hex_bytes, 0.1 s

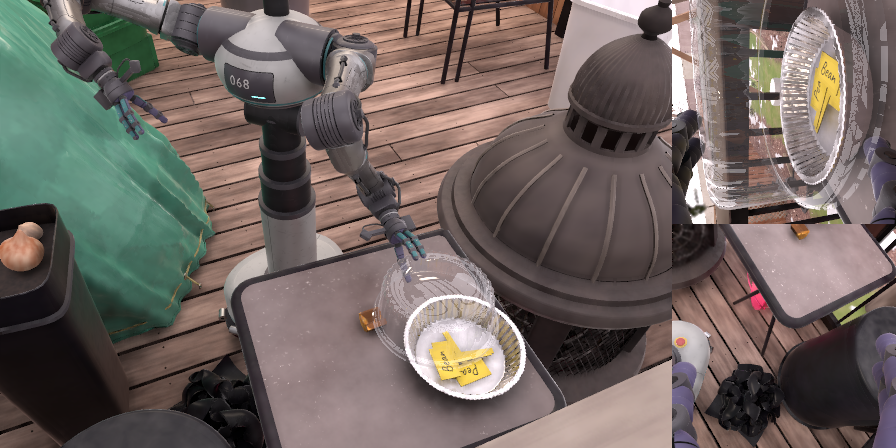R -328 535 780, 65 67 -36, -16 -34 -93, 83, tips 0 -50 96, 8 49 97, -8 49 97. L 142 718 611, 35 25 -90, -9 97 23, 79, tips 0 46 97, 8 -44 97, -8 -44 97. Camera 1539, 0 71 71, 100 -1 0

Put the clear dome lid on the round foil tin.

80080080080080080000080080080080080080080080080076B7DE89780781A7FF3AB800800800800800800800800800
